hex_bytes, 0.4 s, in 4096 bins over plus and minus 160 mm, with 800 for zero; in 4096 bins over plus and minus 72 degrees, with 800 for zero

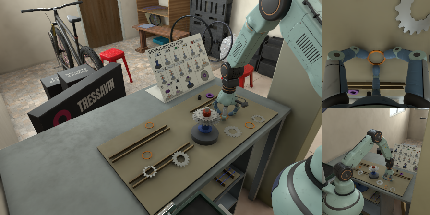R 282 659 831, 0 100 0, -98 0 -19, 40, tips 0 -28 132, 24 14 132, -24 14 132. Base. Camera 1490, -3 58 81, 100 4 0

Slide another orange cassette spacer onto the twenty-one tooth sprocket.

800800800800800800D7980082B7ED7CD7EA7E18367DE7E0800800800
